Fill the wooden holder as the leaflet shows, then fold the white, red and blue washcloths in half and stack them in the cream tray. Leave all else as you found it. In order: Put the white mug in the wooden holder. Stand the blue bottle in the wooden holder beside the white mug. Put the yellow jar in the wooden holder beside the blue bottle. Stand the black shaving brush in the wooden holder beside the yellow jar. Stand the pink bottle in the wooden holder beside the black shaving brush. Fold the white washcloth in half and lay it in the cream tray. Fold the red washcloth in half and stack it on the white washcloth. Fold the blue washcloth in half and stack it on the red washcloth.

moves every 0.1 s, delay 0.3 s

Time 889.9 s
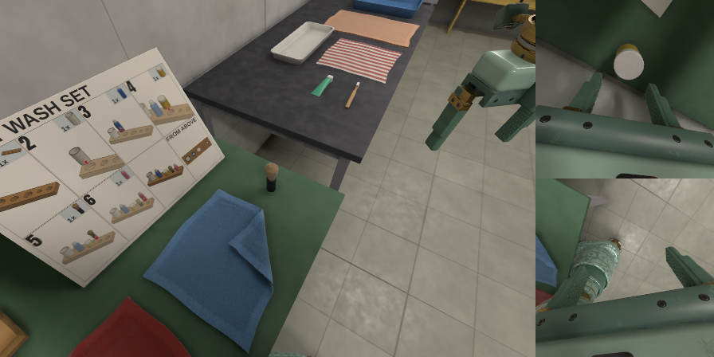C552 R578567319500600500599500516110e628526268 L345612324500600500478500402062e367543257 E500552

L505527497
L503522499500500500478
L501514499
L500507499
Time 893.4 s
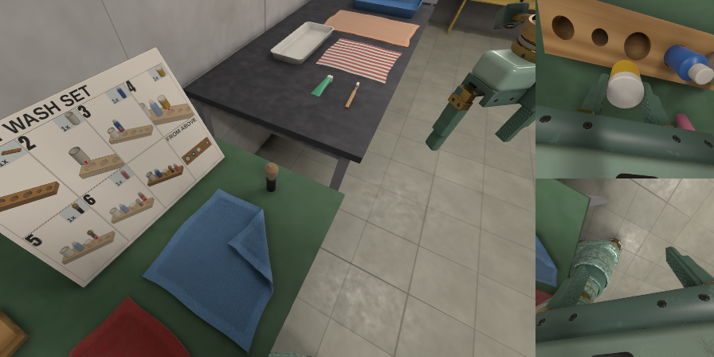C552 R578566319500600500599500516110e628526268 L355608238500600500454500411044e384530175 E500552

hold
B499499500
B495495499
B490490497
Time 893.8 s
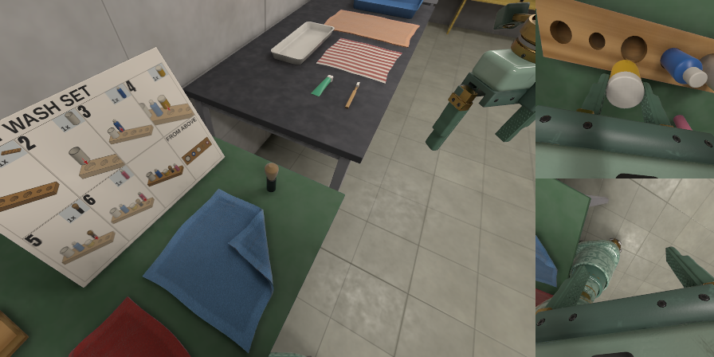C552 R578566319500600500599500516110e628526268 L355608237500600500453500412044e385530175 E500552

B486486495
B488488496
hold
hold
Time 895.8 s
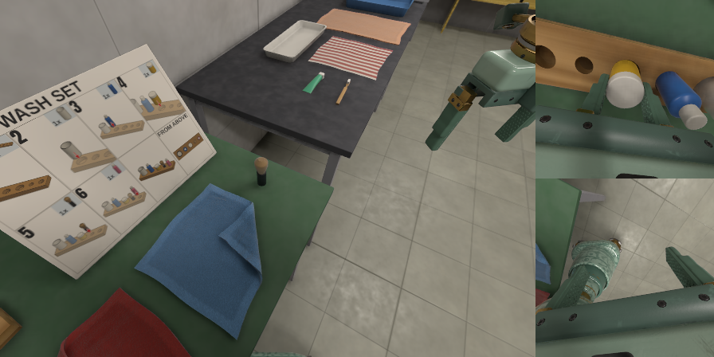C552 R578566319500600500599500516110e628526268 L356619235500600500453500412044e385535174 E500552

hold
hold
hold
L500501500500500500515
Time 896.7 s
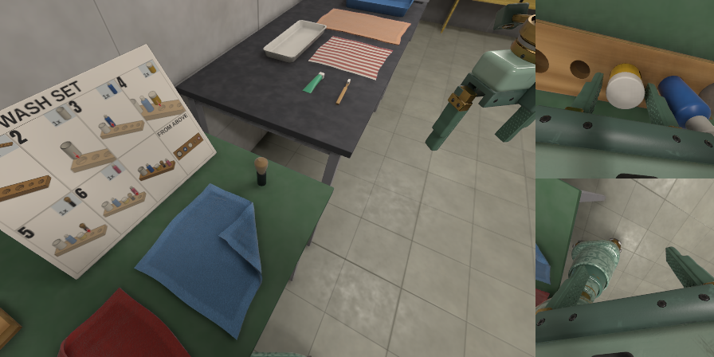C552 R578567319500600500599500516110e628526268 L356622235500600500453500412059e384537175 E500552

L500492500e503499497
L501484501e503493497
L504476504500500500512e502487499
L509471510e500483501
L516471519500501500500e495483507
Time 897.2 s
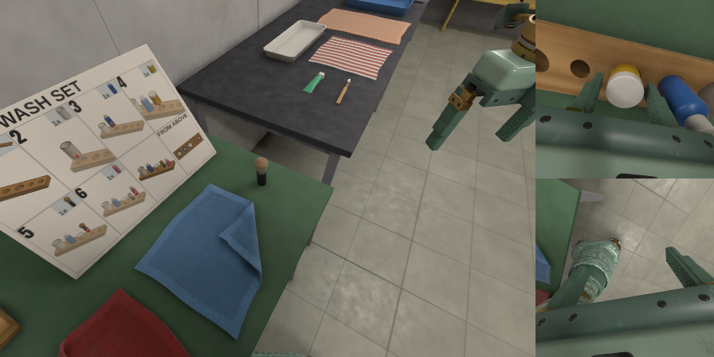C552 R578566319500600500599500516110e628526268 L356621234500600500453500412059e384537175 E500552

L523475529500502500500e489485514
L529480537500502499500e483488522
L534483542500502499500e479491528
L536485543500503500500e476494535
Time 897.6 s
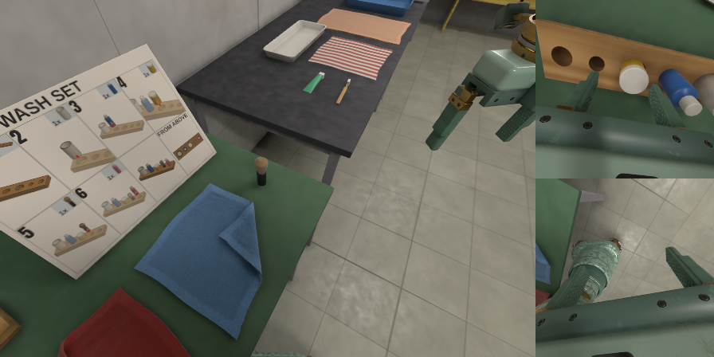C552 R578566319500600500599500516110e628526268 L360610239500600500453500412071e384531175 E500552

L537487542500503500500e476498538
L539490540500502499500e476502542
L541494539500502499500e477506546
L543496539500503500500e478509552
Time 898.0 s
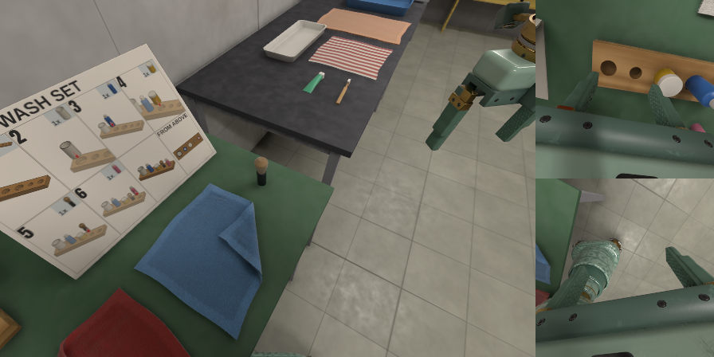C552 R578566319500600500599500516110e628526268 L373602255499600500450500413071e376526186 E500552

L544498538e481514557
L545497537501502499500e487519561
L544497537501502499500
L544498537501503500500
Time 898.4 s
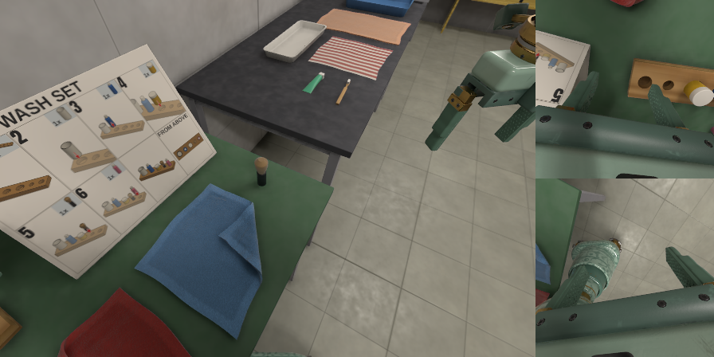C552 R578567319500600500599500516110e628526268 L390599272500600499447499415071e366528206 E500552

L544498538500503500500
L545498538
L545497538501502500500
L545497537501503500500
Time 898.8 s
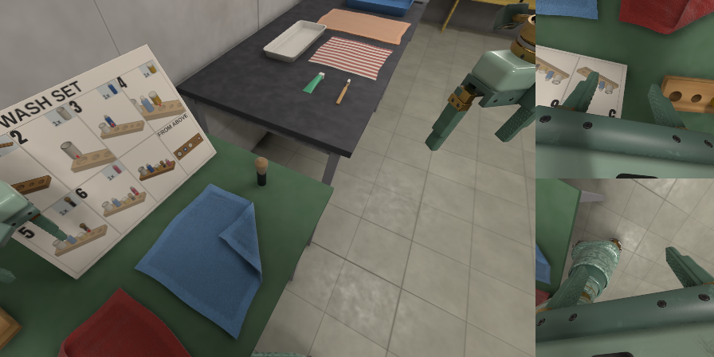C552 R578567319500600500599500516110e628526268 L408599288500600500444500417071e362537233 E500552

L545497537
L545499537500502500500
L545500536500503500500
L546501535501503499500
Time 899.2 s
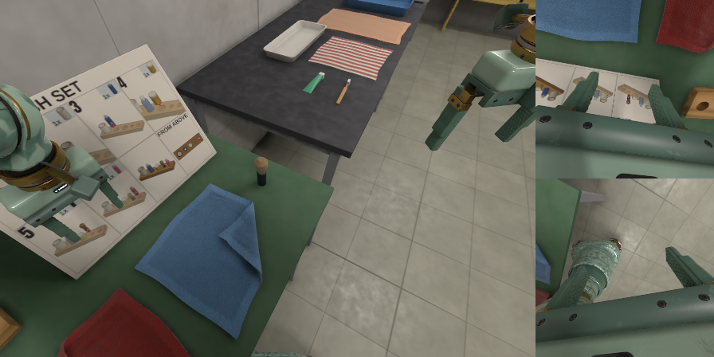C552 R578567319500600500599500516110e628526268 L427598304500600500441499419071e369547261 E500552

L546502534501503499500
L547505533
L548506533501502500500
L548507533501503500500
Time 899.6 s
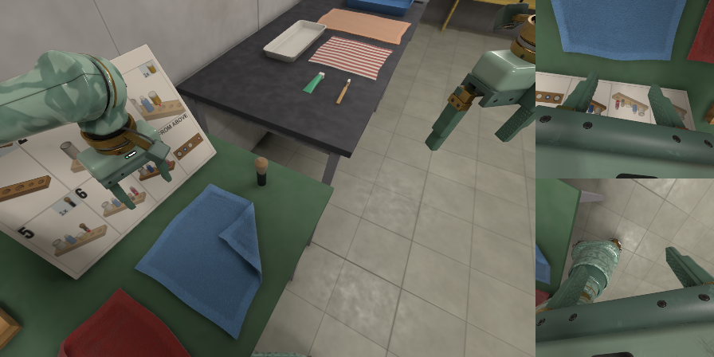C552 R578567319500600500599500516110e628526268 L445597319500600499438499421071e384551282 E500552

L548507532501503500500
L548506532501502499500e552508521
L547506533502502499500
L543506530502503499500
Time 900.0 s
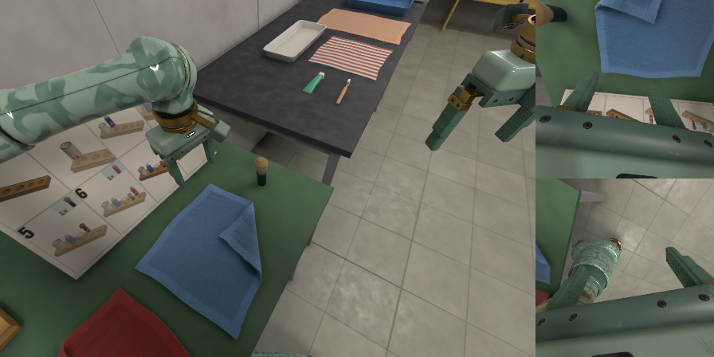C552 R578567319500600500599500516110e628526268 L465600333499600499436499423071e404552297 E500552

L537505526
L527504519
L515502512501501500500
L506501506
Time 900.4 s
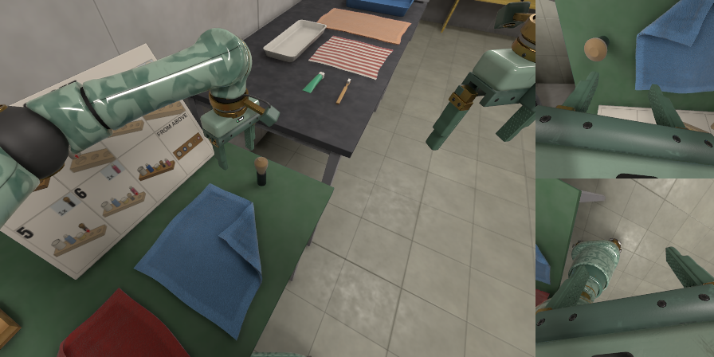C552 R578566318500600500599500516110e628525268 L485602346500600499433499426071e427554304 E500552

hold
hold
hold
hold
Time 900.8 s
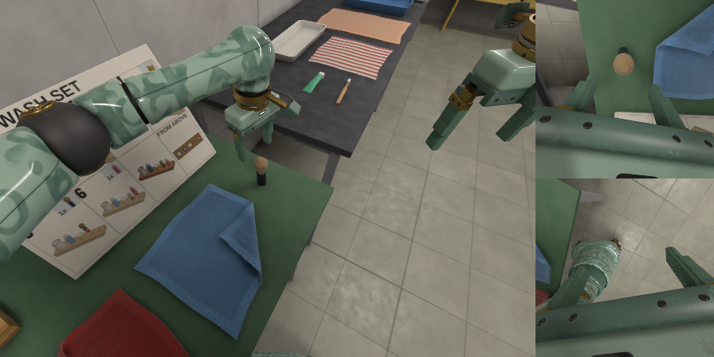C552 R578566318500600500599500516110e628525268 L493603351499600499432499427071e438554306 E500552

hold
hold
L499500500
hold
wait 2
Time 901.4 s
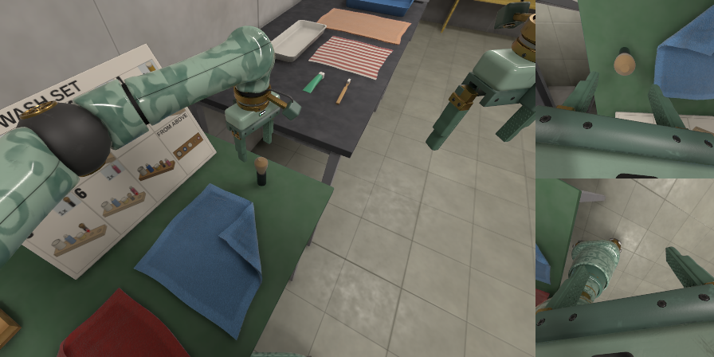C552 R578566318500600500599500516110e628526268 L493603352500600500432500427071e438554306 E500552

L502504498
L505511497
L506522496
L506531496
L503534498
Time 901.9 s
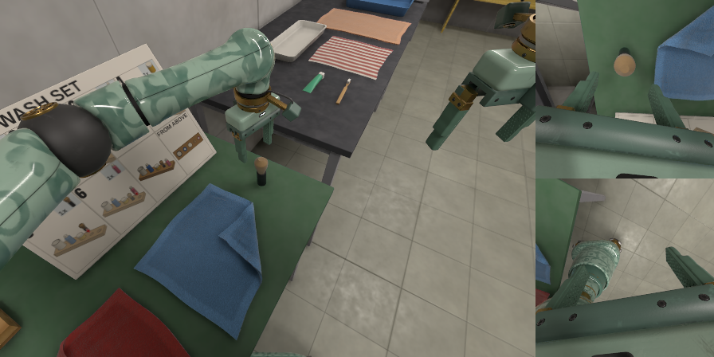C552 R578566319500600500599500516110e628526268 L493605351500600500432500427071e438554306 E500552

L501533499
L500525499
L500517499500500499460
L500508500501500499460
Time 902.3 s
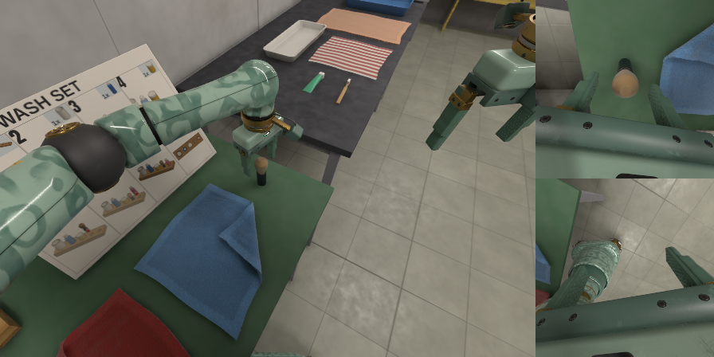C552 R578566318500600500599500516110e628526268 L495617351499600499432499427071e440560304 E500552

L499504500501500500469
hold
hold
L500501499500500500495
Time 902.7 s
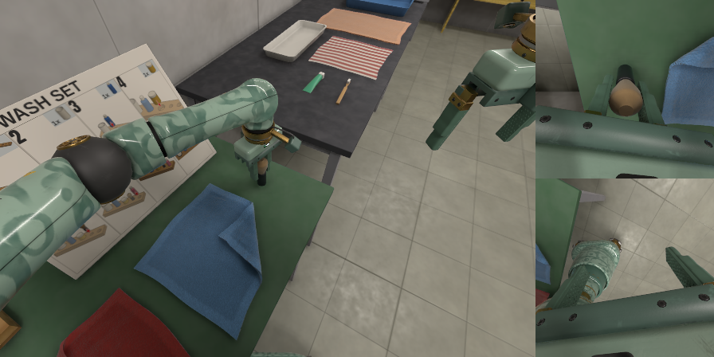C552 R578566319500600500599500516110e628526268 L495624351500600500432500427033e441565303 E500552

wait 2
L500496499
L499490499
L494481497499502500500
L487475494499505500500
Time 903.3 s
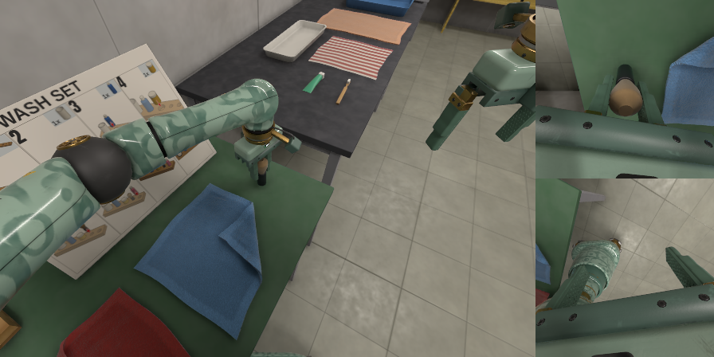C552 R578566319500600500599500516110e628526268 L495624351500600500432500427033e441565303 E500552

L476474489500509500500
L465478484500512500500
L455482480499516500500
L449485477499519500500e447499486
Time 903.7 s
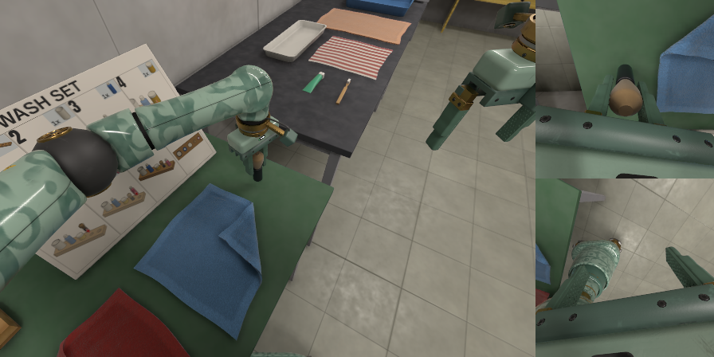C552 R578566318500600500599500516110e628526268 L492616349500600500428500430033e437562304 E500552

L447487476499520500500e447500481
L447487476499519501500e449498478
L447487476499519501500
L447488476499520501500
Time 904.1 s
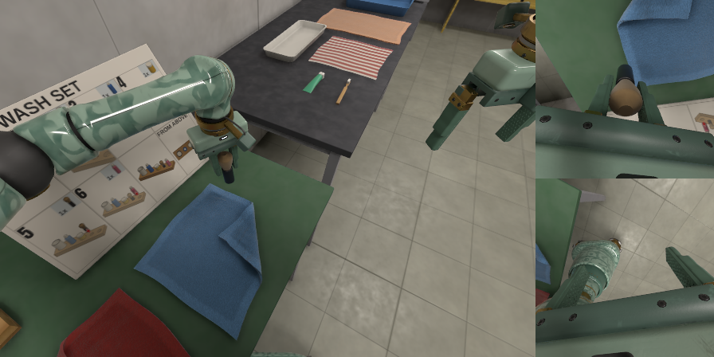C552 R578566319500600500599500516110e628526268 L473609341501600501414501449033e417560300 E500552

L448488476499520500500
L450488477499518500500
L458490481499515500500
L468492485499512501500
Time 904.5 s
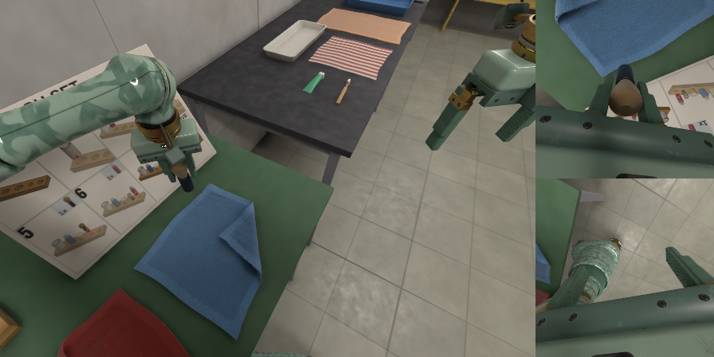C552 R578566319500600500599500516110e628526268 L452604331500600501403500475033e396559290 E500552

L480495491499508501500
L490497496
L497499498500501500500
L499500499
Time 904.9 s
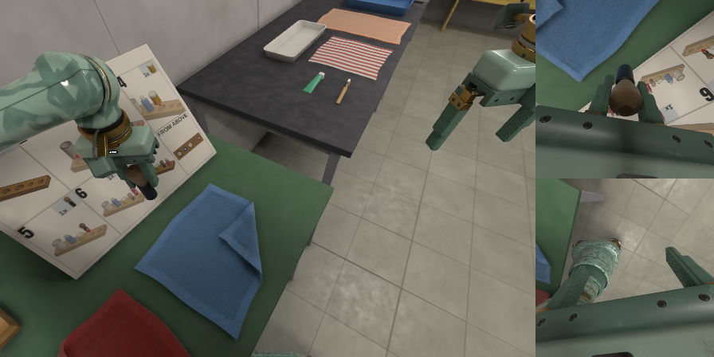C552 R578566319500600500599500516110e628526268 L436600324500600500400500494033e382556279 E500552

hold
hold
B500500501
B496503509
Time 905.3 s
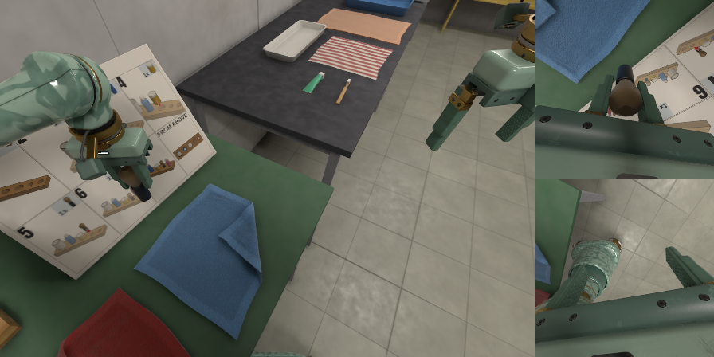C552 R578566319500600500599500516110e628526268 L434600323500600500400500496033e380555277 E500552

B489508525
B481514542
B474518556
B470521565
B468521569
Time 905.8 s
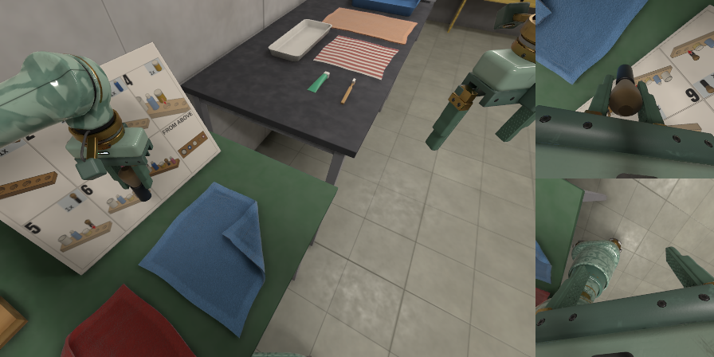C552 R578567318500600500599500516110e627525267 L434600323499600500400499496033e379555276 E500552

B469520567
B473518559
B479515547
B487510530
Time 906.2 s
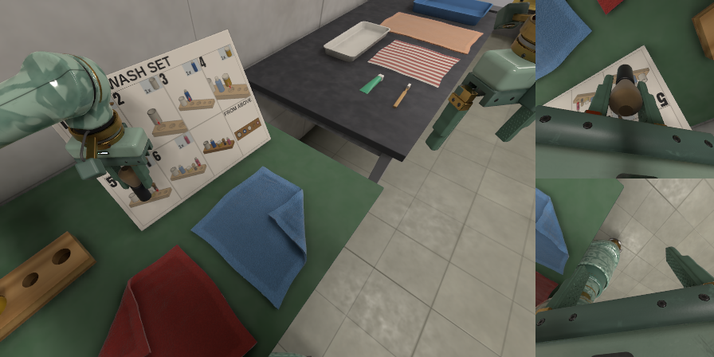C552 R578566319500600500599500516110e628526268 L434600323500600500400500496033e381555276 E500552

B494504513
hold
hold
hold
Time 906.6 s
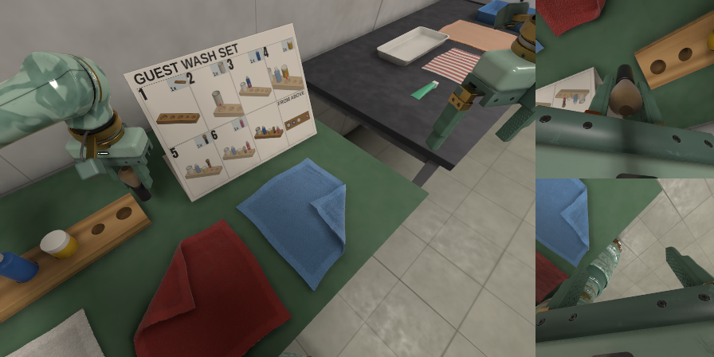C552 R579566319500600500599499516110e629526269 L435600323500600500400500496033e381555277 E500552

hold
L494501497
L488503494
L476505489
